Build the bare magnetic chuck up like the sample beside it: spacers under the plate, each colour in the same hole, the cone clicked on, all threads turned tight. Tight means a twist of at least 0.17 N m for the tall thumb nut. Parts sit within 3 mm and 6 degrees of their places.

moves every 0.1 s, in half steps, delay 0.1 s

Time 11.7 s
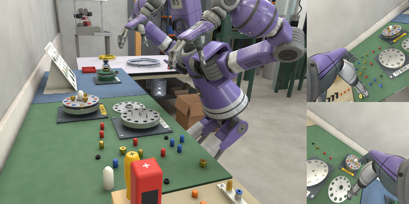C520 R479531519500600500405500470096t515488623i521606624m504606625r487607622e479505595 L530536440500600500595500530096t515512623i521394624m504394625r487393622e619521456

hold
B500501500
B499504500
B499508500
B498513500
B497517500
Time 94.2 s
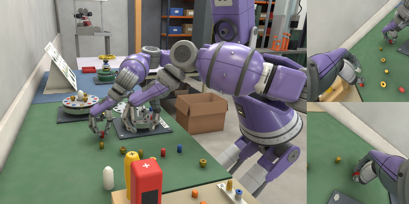C520 R454604447500600500405500470008t515533624i524555626m507558625r490541561e498546527 L495572395500600500599500510033t515477625i524429626m506429626r490460566e587537366

R500484500
R506476503
R526466515i499496499r500501499
R551462530
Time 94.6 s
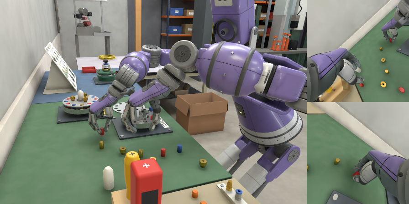C520 R454600447500600500405500470008t515533624i524555626m507558625r490542559e498544527 L495572395500600500599500510033t515477625i524429626m506429626r490460566e587537366

R562460540t500507498i499496498
R565460542t500508498r500500499
R564458540r500500498
R562462538
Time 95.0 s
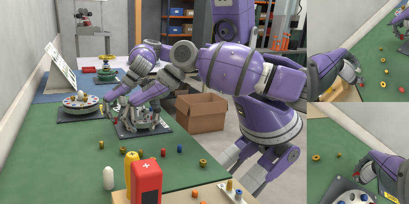C520 R467592456500600500405500470008t515533624i524555625m507558625r490542558e499538538 L495572395500600500599500510033t515477625i524429626m506429626r490460566e587537366

R554484533m499496499r500501499
R543504528e507488527
R524510517e504492515
R507502505e501496504
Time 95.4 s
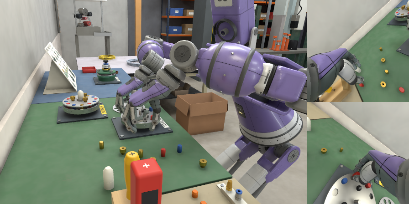C520 R478589462500600500405500470008t515534624i524555625m506558626r490543556e500535545 L495573395500600500599500510033t515477625i524429626m506429626r490460566e587537366

Re500500502
hold
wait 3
R500504498
R500510496
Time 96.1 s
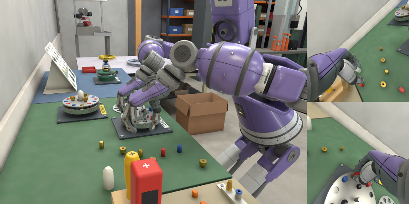C520 R478589462500600500405500470008t515534624i524555625m506558626r490543556e500534546 L495572395500600500599500510033t515477625i524429626m506429626r490460566e587537366

R500514498
R500516500
R500516500m500495498r500500499
R500516500
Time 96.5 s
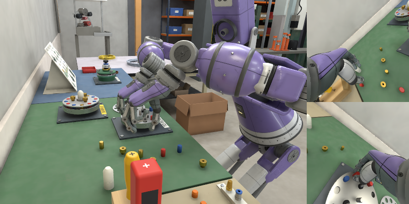C520 R478592462501600500405501470008t515534624i524555625m506558626r490543556e500536545 L495572395500600500599500510033t515477625i524429626m506429626r490460566e587537366

hold
hold
R500500500
hold
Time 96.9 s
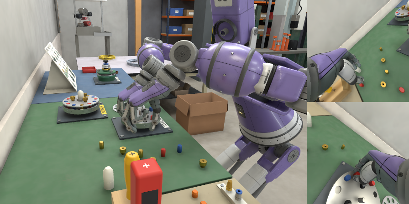C520 R478594462500600500405500470008t515534624i524555625m506557626r490543555e500537545 L495572395500600500599500510033t515477625i524429626m506429626r490460566e587537366

Rt500506498i500497499m500496498
Rt500502500i500499500m500499500
R500500500500502500500t500499500i500501500m500501500
Rt500499500i499502500m500502500
